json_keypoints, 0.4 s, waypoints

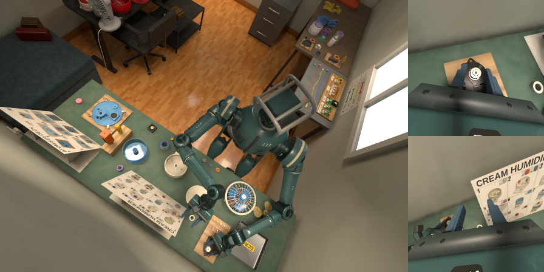R 628 -70 289, 70 -12 -71, -17 -99 0, 50. L 676 133 44, 59 -32 -74, -47 -89 0, 40. Base. Camera 684 -162 1273, -42 -7 -91, -53 83 18
{"right": {"points": [543.7, -55.6, 373.2, 633.6, -35.6, 288.6, 621.5, -104.9, 288.6]}, "left": {"points": [604.3, 171.2, 132.5, 661.6, 106.9, 43.8, 689.5, 159.8, 43.6]}, "base": [0.0, 0.0, 0.000]}

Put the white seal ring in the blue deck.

{"right": {"points": [543.7, -55.6, 373.3, 633.5, -35.6, 288.6, 621.4, -104.9, 288.6]}, "left": {"points": [604.2, 171.2, 132.1, 670.8, 124.5, 43.3, 680.1, 142.2, 43.2]}, "base": [-0.1, -0.1, 0.000]}
